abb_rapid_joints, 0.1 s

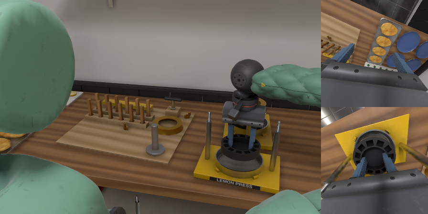R joints 118 67 -115 123 -81 85 -116, 630 -356 93, 0 0 -100, 20 98 0, 47. L joints 117 61 -92 105 108 -107 46, 698 375 316, 0 0 -100, 0 100 0, 110. Torso joints 549. Camera -158 -247 582, 89 14 -43, 15 -99 -2
T_ROB_R: MoveAbsJ [118.5,67.3,-115.1,122.6,-80.7,85.4,-115.8], vmax, fine, tool0;
T_ROB_R: g_MoveTo 46.8;
T_ROB_L: MoveAbsJ [116.8,60.6,-92.0,104.7,108.4,-106.9,46.5], vmax, fine, tool0;
T_ROB_L: g_MoveTo 110.0;
Set_torso [549.4];

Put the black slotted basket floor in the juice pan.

T_ROB_R: MoveAbsJ [117.8,67.4,-115.4,122.9,-81.5,84.6,-115.6], vmax, fine, tool0;
T_ROB_R: g_MoveTo 48.4;
T_ROB_L: MoveAbsJ [116.9,60.7,-91.9,104.8,108.4,-107.0,46.6], vmax, fine, tool0;
